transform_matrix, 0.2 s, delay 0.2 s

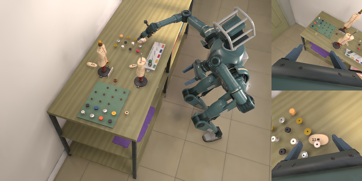R 529 -555 66, 31 -48 -82, -84 -54 0, 100. L 433 258 397, 72 -13 -68, -17 -98 0, 91. Base. Camera 922 1238 1585, -11 -61 -78, -98 18 0
right matrix: 0.441 -0.841 0.313 0.529 -0.688 -0.541 -0.484 -0.555 0.576 -0.002 -0.817 0.066; gripper: 0.100
left matrix: 0.671 -0.174 0.721 0.433 -0.119 -0.985 -0.127 0.258 0.732 -0.001 -0.681 0.397; gripper: 0.091
base: 0.000 0.000 0.000

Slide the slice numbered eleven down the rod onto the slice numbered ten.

right matrix: 0.439 -0.843 0.311 0.529 -0.690 -0.538 -0.485 -0.559 0.576 -0.002 -0.818 0.060
